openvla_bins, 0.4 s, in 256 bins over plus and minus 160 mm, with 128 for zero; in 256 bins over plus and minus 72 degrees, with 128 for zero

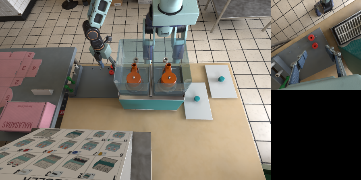R -173 -150 830, 9 42 91, 95 24 -20, 78. Base. Camera 780, -7 -41 -91

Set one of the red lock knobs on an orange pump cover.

127 132 139 128 128 129 144 128 128 128
